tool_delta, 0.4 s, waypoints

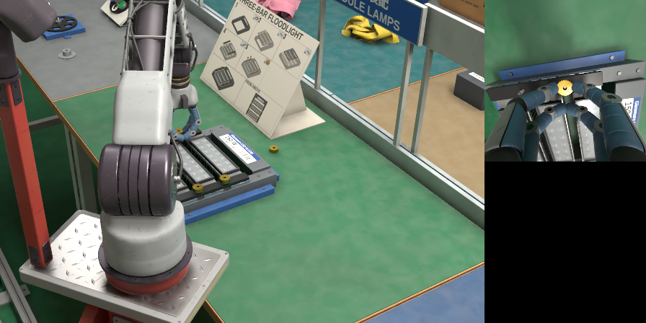R -161 1053 1689, 0 100 0, 92 0 39, 17, tips 18 -17 146, 18 17 146, -18 7 142, -18 -4 142. Base. Camera 1128, 0 56 83, 100 0 0

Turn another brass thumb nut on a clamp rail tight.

R508485500500500615485t500516493i500475489m500488494r500512493 B500500500
